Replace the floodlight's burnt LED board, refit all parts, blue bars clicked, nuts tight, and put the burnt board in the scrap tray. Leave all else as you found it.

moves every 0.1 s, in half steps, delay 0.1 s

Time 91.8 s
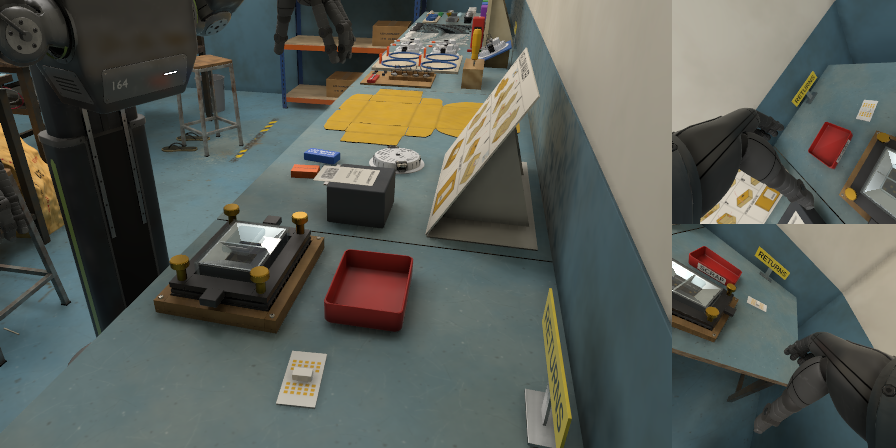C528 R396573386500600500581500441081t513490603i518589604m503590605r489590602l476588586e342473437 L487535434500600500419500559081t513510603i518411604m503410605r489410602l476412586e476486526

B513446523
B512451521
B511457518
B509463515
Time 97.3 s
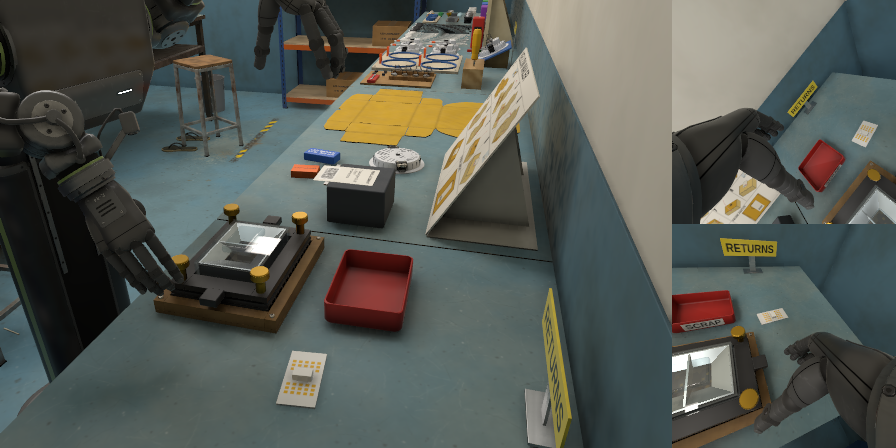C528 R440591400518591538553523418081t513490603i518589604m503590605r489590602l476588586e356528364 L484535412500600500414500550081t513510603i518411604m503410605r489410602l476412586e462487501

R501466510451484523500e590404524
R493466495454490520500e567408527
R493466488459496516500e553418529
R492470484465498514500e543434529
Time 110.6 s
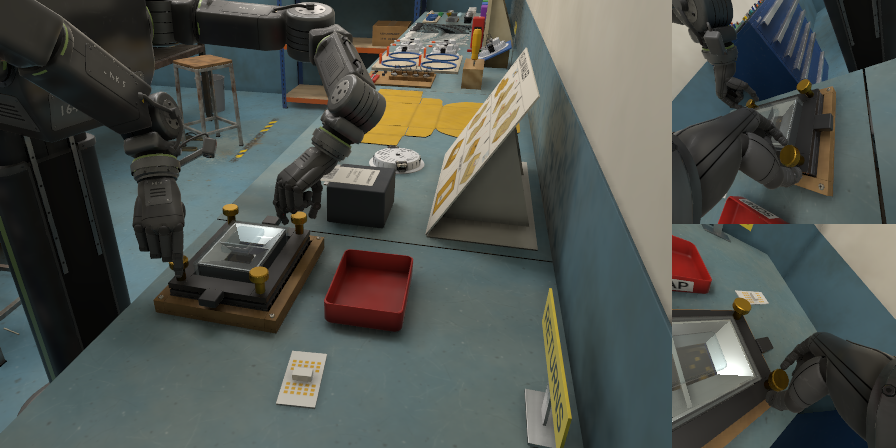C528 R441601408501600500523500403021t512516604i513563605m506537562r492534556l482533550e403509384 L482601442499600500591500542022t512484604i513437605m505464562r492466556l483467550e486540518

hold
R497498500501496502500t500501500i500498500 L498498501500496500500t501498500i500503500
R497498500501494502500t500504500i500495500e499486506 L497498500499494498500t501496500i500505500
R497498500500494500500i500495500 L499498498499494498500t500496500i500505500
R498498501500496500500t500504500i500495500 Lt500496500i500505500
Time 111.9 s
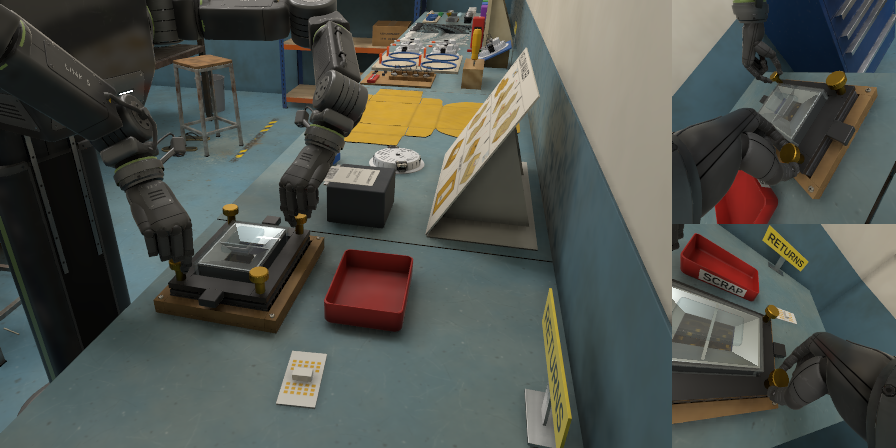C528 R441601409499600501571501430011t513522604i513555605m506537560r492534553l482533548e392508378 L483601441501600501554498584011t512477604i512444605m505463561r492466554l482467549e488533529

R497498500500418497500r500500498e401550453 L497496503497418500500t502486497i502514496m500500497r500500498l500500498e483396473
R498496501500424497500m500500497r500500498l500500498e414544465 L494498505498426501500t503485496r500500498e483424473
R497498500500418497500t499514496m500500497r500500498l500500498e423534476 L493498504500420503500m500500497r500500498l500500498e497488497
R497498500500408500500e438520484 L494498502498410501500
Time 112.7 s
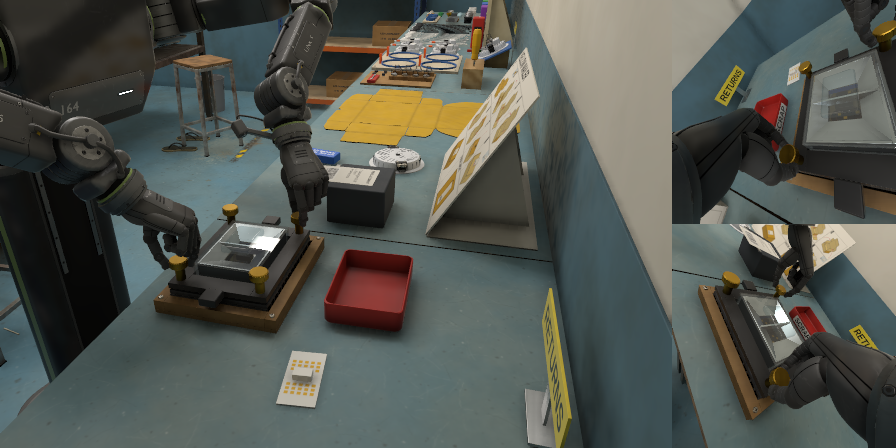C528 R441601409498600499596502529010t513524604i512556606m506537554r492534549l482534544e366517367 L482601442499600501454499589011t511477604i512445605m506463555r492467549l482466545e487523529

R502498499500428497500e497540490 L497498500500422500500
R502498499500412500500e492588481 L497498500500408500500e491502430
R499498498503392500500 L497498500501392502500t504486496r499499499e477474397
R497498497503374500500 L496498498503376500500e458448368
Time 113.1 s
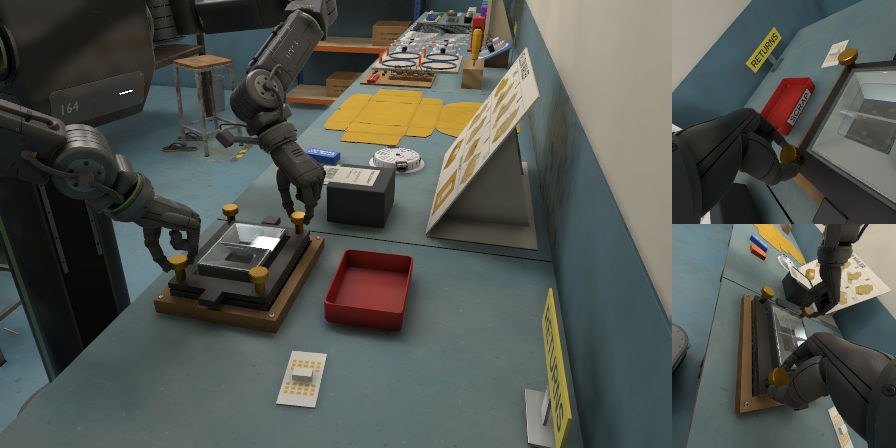C528 R441601409499600498569502572011t514523604i512556605m506538553r492534548l482534544e366525365 L482601442499600499415500553012t512478604i512445605m506462553r492466548l482465543e486524518

R497498500506364501500 L497498500503366500500e439432355
R498498501506372501500 L497498500503370497500e429434364
R498498501504386502500t497511497r499501499l500501499 L497498500503384497500e430452384
R500498500503422500500 L496496498502420499500e449472423
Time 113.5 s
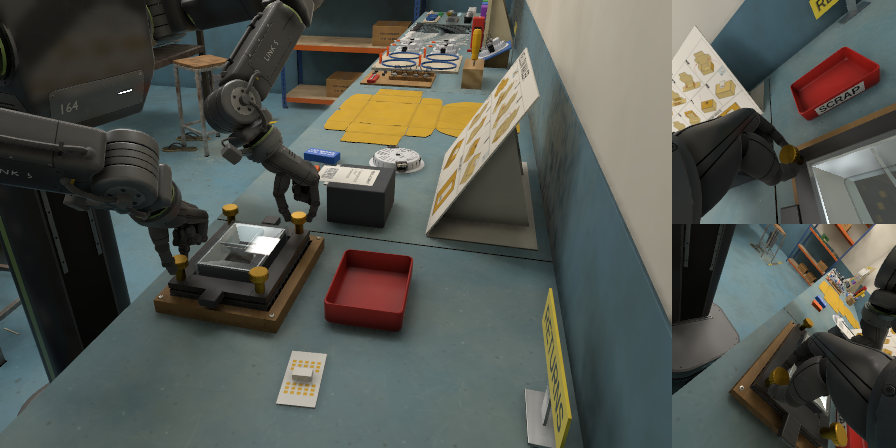C528 R441601408500600499503501600011t513524604i512557606m506538553r492534548l482534544e378531367 L482601442499600499401499483012t511478604i513445605m506462553r491465547l482465543e475514496

L496496498502456499500
R500498500500484500500
hold
hold
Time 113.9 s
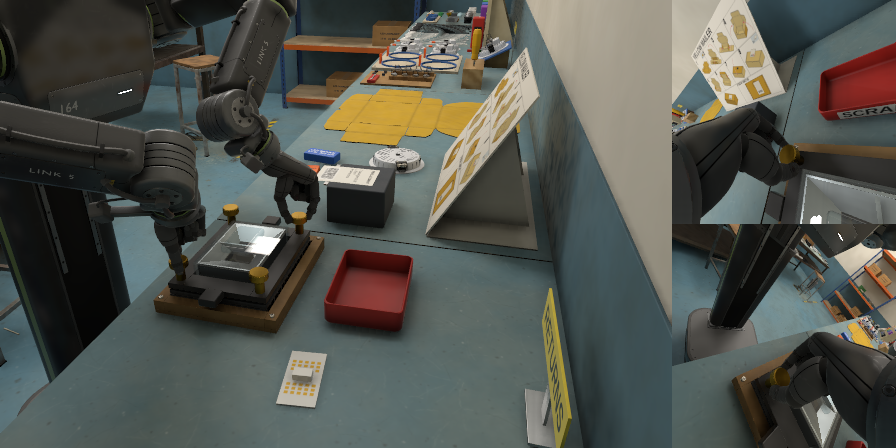C528 R441601408500600500476500597011t511524604i512557606m506538553r491535547l482535543e382532368 L482601442501600500409501458012t511478604i512445605m506462553r491465547l482465543e472512491

hold
R498500501500500500500
hold
hold
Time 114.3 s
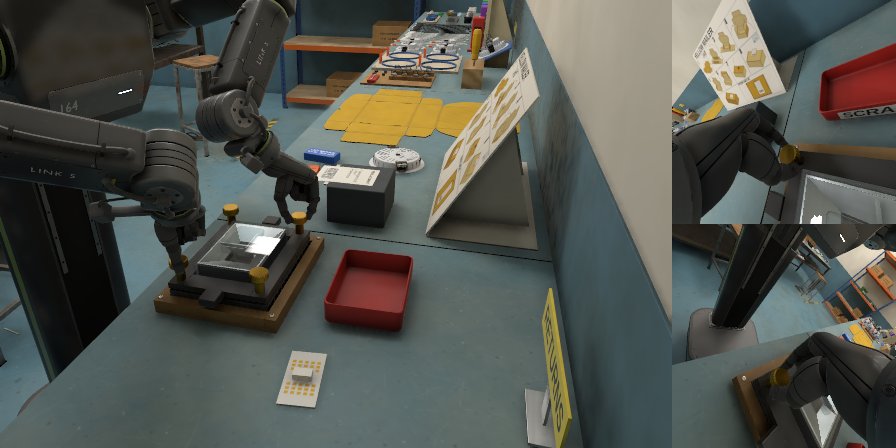C528 R441601408501600500476500597011t511524604i512557606m506538553r491535547l482535543e382532368 L482601442501600500409501458012t511478604i512445605m506462553r491465547l482465543e472512491

Rt501511497r500501500 Lt506487496r500499499
R500498500500502500500t501508498i502487497 L497498500500500503500t504490498i501511497
R500498500500508500500t500502499i500496499r500500499 L497498500500506503500t501497499i500503499r500499500
R500498500501522502500t500499500i500501500r500499500 L497498500500520503500t499501500i500499500r500501501
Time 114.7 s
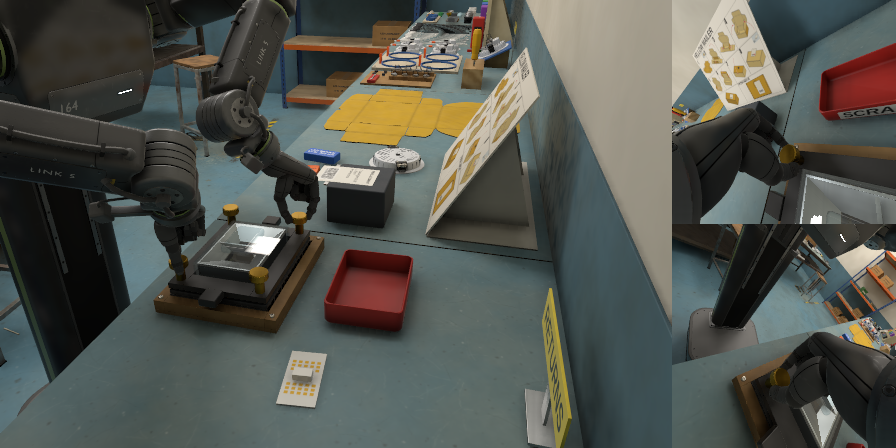C528 R441601408501600500476500597011t511524604i512557606m506538553r491536547l482535543e382532368 L482601442501600500409500458012t512478604i512445606m506462553r491464547l482465543e472512491

R500498500501552502500t500499500i500501500 L497498500500550500500t499501500i500499500
R501498502501582502500t500498500i500501500e443490485 L498498501500580500500t500502500i500499500
R500498503498612501500t500497500i500501500 L497498503500610500500t500503500i500498500e543504579
R500496503500628500500t500494500i500504499m500499502r500500501l500500501 L497498503501626502500t500506500i500494500m500501502r500500501l500500501e556520604
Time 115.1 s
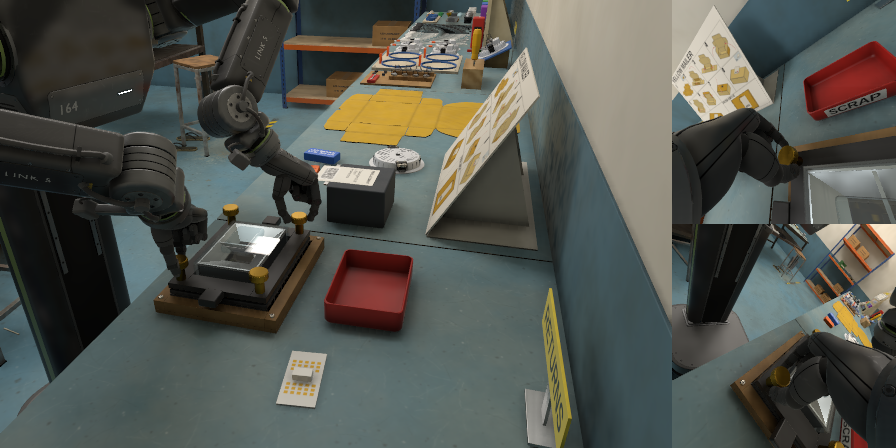C528 R441601408500600499507501600015t511522604i512561606m506538553r491535547l482535543e377531367 L482601441500600500401500487015t511480604i512442606m506462553r491465548l482465543e473510495

R498496504500626500500t501495500m500499505r500501504l500499503e423480489 L498498504500624500500t501504500m500500505l500501503e561542621
R500496503502616499500i501503499m500498506r500500504l500498505 L498500504500616500500t501502500m500501506r500501505e550546617
R498496504502606499500i500501500m500499506l500499503e455492496 L501500504497608500500i500499499m500501506r500501504l501502504e537544607
R501496504503602497500m499500505r500498503e462516495 L501500502497604500500m500500505l500500503e527536595
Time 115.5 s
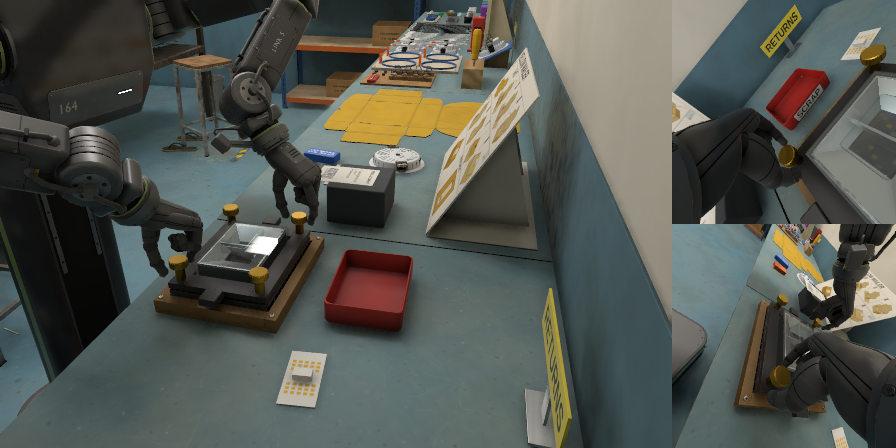C528 R440601408499600498570502571019t512517604i514562605m506536558r491535551l482533546e365527365 L482601441500600501416499554022t512484604i512437606m506463558r492466551l482466545e482514512

R499498506502602499500r500498503l501500501e466550494 L503500503498604501500r500500502e518530581
R503498503500598497500r500499504 L501500504500598500500l500500501e511520564
R503496500500590497500r500500502l500500501 L500498503498588501500r500500502l500500501e505510540
R503496500500582497500l500500501 L500498503498578501500r500500502
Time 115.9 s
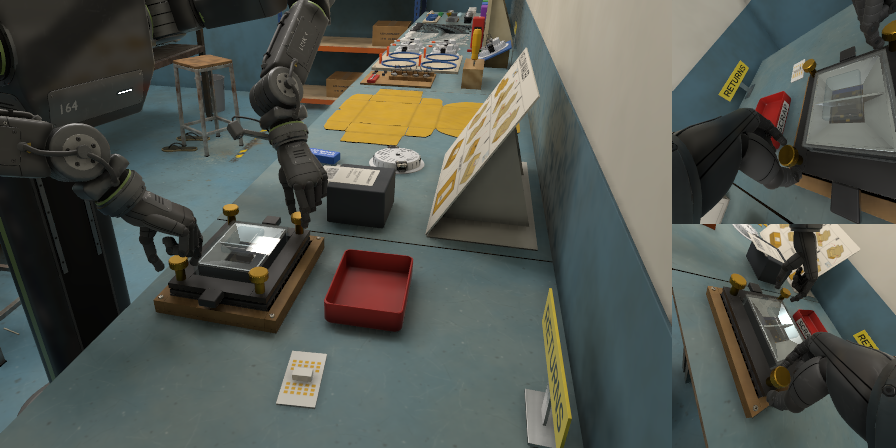C528 R441601409499600500599501516021t512517604i512564605m505536562r492533555l482533548e359533364 L482601442500600502466499594022t512484604i512437605m506463562r492466554l482466548e486519528

R502496499500574497500i500499500r500501501l500500501 L501498502498572501500l500500501
R500498500499574498500l500500501 L503498500497570500500l501501502
R500500500499576498500l500500501e555510504 L503498497497572500500l501501501
R500500503500578500500 L502498499497576500500
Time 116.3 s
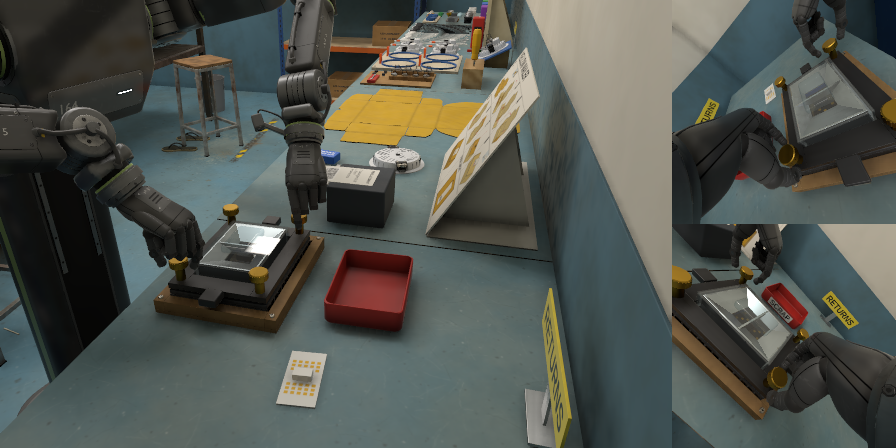C528 R441601408499600500596501473020t512517604i512563605m505536562r492534556l482533549e365537364 L482601441500600501507499600022t512484604i512437605m506463562r492466555l482467550e486518527

R501500504500580500500l501500501e587486514 L500498503498580501500
R501500510501590502500e628420534 L498498504498592501500
R499500506500604503500e668352571 L495498504498608501500
R497498497497614503500e671334599 L497498503498614501500
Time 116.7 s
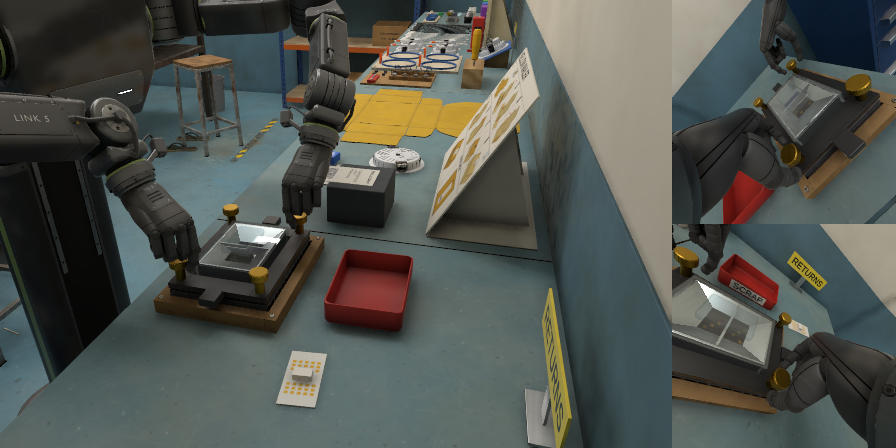C528 R441601410500600502576502436020t512517604i512563605m505536562r492534556l482533550e376534366 L483601441500600501548499588022t512484604i512437605m506463562r492466555l482467550e488530530

R498494491494612502500e642362608 L497498503498610501500
R496494493496588501500e596414590 L497498503498586501500
R496494495496554501500 L496498501500552500500
R496496498498524501500
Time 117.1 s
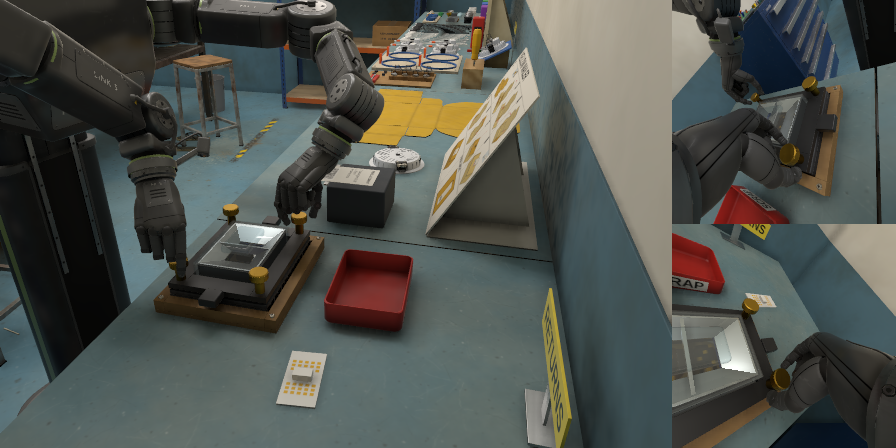C528 R441601409501600501528501404020t512517604i512563605m505536562r492534556l482533550e400511381 L482601442499600500588500547022t512484604i512437605m506463562r492466555l482467550e487539520

R497498500
hold
L498498501499500498500
hold
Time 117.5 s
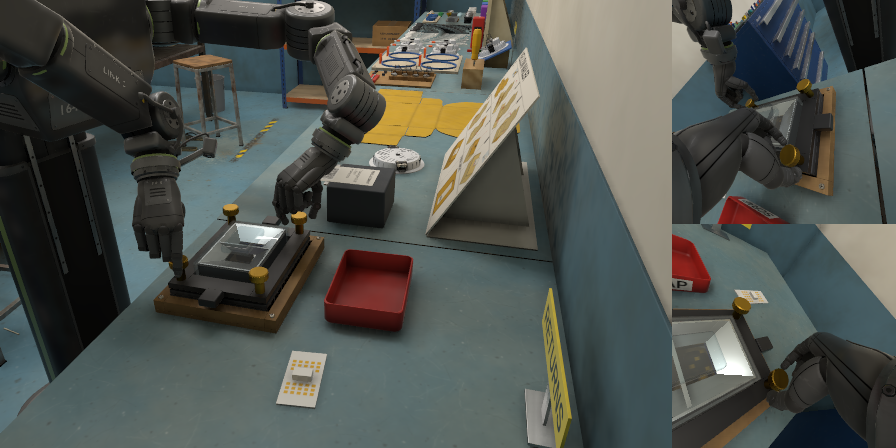C528 R441601408500600500522500403020t512517604i512563605m505536562r492534556l482533550e403509384 L482601442500600501591500542022t512484604i512437605m506463562r492466555l482467550e486540518

hold
R497498500500496500500t501502500i500498500e500494503 L498498501500496500500t500498500i500502500
R497498500500492500500t501504500i500495500e502488509 L499498498500492500500t500496500i500504500
hold
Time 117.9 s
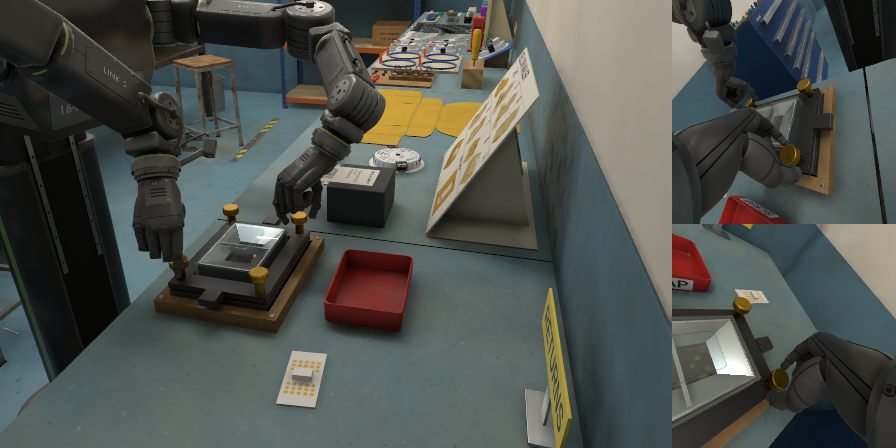C528 R441601408500600500523500403019t512517604i512562605m505536562r492534556l482533550e403509384 L482601441500600500590500543021t512483604i512438605m506463562r492466555l482467550e486539518

Rt500503500i500495500 Lt500496500i500504500
R498498501500496500500t500503500i500495500e502492506 L498500501500496500500t500497500i500504500
R498498501500488500500i500495500e499488506 L498500501500488500500t500497500
R498498501500460500500t500498500i500495500 L498500501500460500500t500497500i500504500
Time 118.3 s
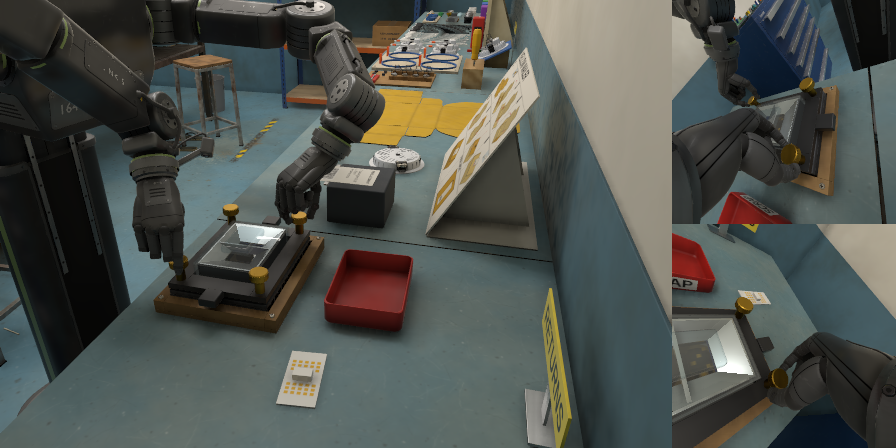C528 R441601408500600500527500404014t513520604i513557605m505536562r492534556l482533550e403507385 L482601441500600500589500546014t512479604i512442605m506463562r492466555l482467550e486539519

R498500501500426500500t500502500i500497499 L498498501500426500500t500502500e508478553
R498500501500392500500t500508499i501492498m500500499r500500498l500500499e415516435 L498498501502394499500t501500500i501500500
R497498503502376499500t501515497i502487496m500500497l500500498e376546411 L498498501499376498500t501494499i501505499
R496498501500386497500t501515496i503486495r500500497e368562410 L497498503497386500500t502488497i502511497m500500497r500500498l500500498
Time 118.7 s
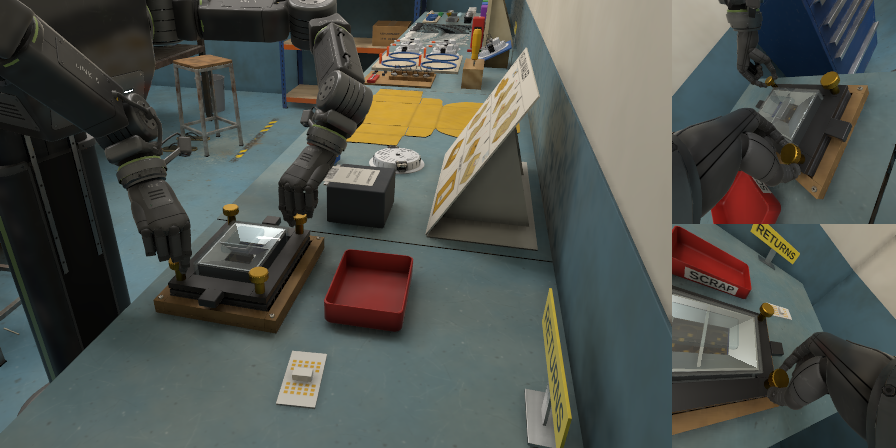C528 R441601409499600500565501424012t513521604i512555605m505536561r492534555l482533549e397505382 L483601441501600502562498579014t512480604i513443605m506463562r492466555l482467550e487536526

R496498501500404497500t501515496i503484495m500500497l501500498e383560431 L496496501496404501500t502485496i502514496
R497498500500422497500t500514496m500500497r500500498l501500498e403550453 L496496501497422503500r500500497l501500498e483398473
R498496501500428497500r500500498e417540465 L495496504498428501500t503485496m500500497l501500498e481414464
R497498500502422499500m500500497r500500498l500500498e424534475 L493498504501424502500r500500498e494476490
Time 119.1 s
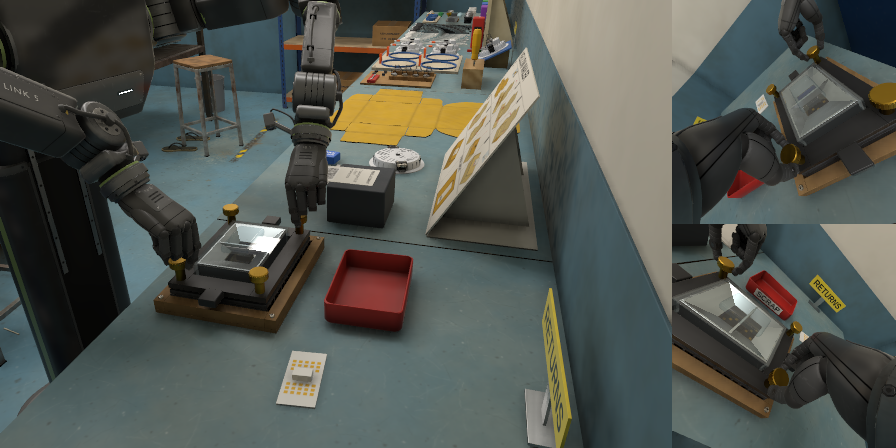C528 R441601409499600500595501470011t513523604i513555605m505537557r492534552l483533547e378514370 L483601441500600501510499599012t511478604i514445605m506463559r492467553l482467548e486520528

R497498500500412500500e438522484 L494498502500414500500m500500497r500500498l500500498
R497498503500404500500m500500498r500500498l500500498e462500495 L497496500499404498500t505486496i501513496m500500497r500500498l500500498
R498498501502410499500e491476505 L500494497497406497500
R497498500502418499500m500501498r500500498l500501498e509470508 L499494498497414497500t507487497m500500498r500500498l500499498
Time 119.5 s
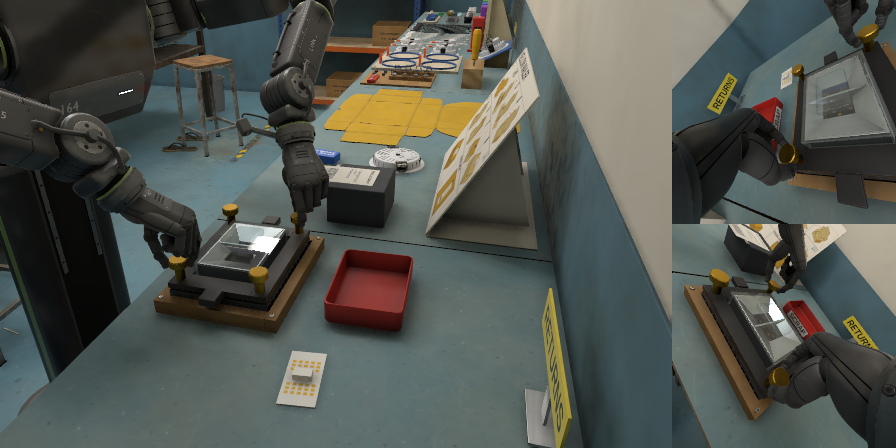C528 R441601409498600499598502520010t513523604i513556605m505537555r492534550l482533545e367518366 L482601442499600501463498593011t510477604i513444605m506463555r492467550l482467545e486520528

R500498497500428497500e512486505 L499496498497422497500
R502498499500430497500e503528495 L499496498499426498500m500499498r500499498
R502498499502416499500r500501499l500501499e492578484 L497498497500412500500e493508435
R499498498503396500500e502602483 L497498497502396499500e480482404
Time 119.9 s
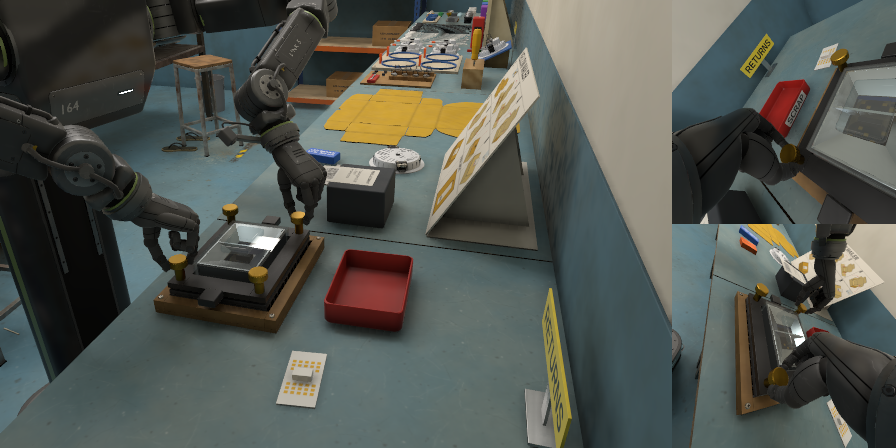C528 R441601409499600498577502564011t515523604i513555605m505538553r492534548l482535543e366519366 L482601442499600500422499562012t511477604i512445605m506462553r492466548l482466544e486525522

R496498498503378500500 L497498497502378499500e461454371
R497498500504366499500 L497498497503366497500e442432358
R497498500503368500500t497512497r500501499 L497496497503368497500e429434361
R498498501504380502500 L497496497503380497500e427450378
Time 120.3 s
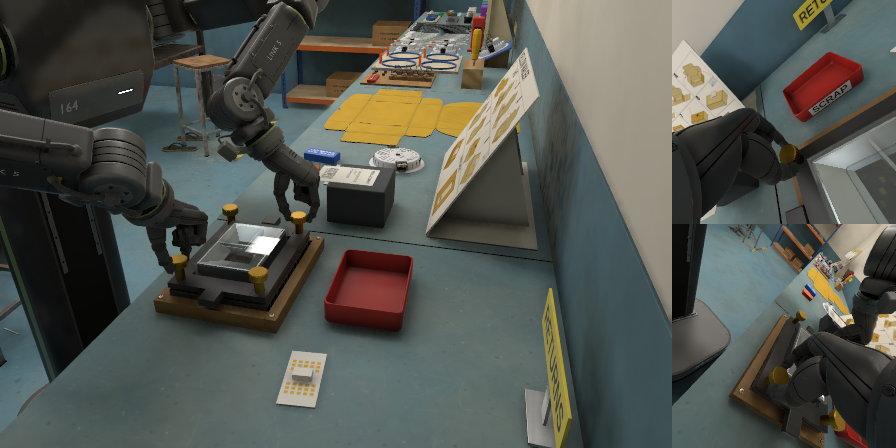C528 R441601408500600498524502597010t515524604i513557606m505538553r492535548l482535543e370530365 L482601442498600499400499504012t511477604i513445605m506462553r492466548l482466544e482519507

R498498501503412503500 L497496497502412499500e442468415
L497496497502450499500
R498498501501480502500
hold
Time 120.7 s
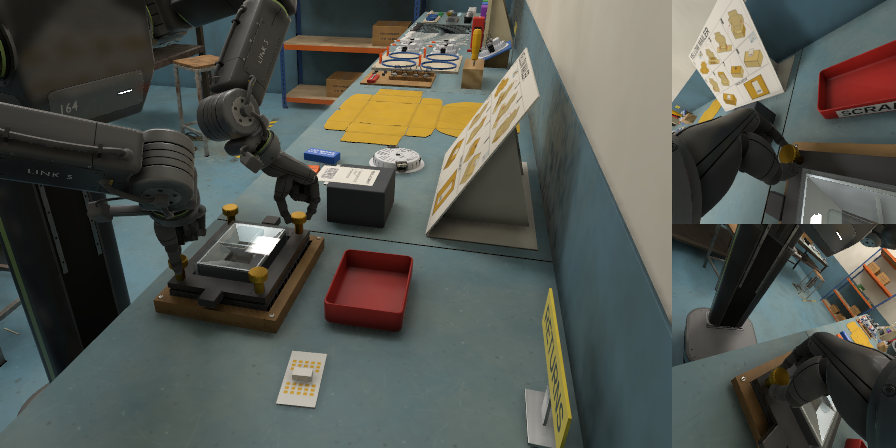C528 R441601409500600500477500597010t513524604i513557606m505538553r492535547l482535542e382532368 L482601442500600500409499458012t511477604i512444605m506462552r492466548l482466544e472512491

hold
hold
L498500501500500500500
hold
Lt507486496r500499499l500499499
